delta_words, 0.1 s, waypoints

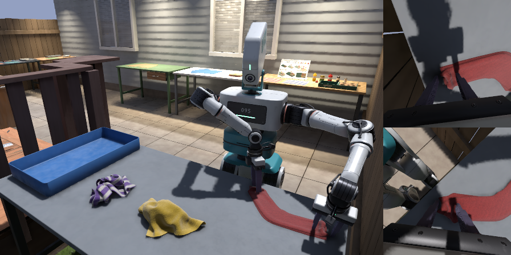R 311 722 1049, 10 99 -9, 8 -10 -99, 54. L 498 720 762, 9 93 34, -86 -11 50, 54. Base. Camera 739, 0 37 93, 100 1 0

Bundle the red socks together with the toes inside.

R down 6 near 6 tipaway 0 close 27 L left 5 down 6 away 2 tipnear 1 close 27 B500500500
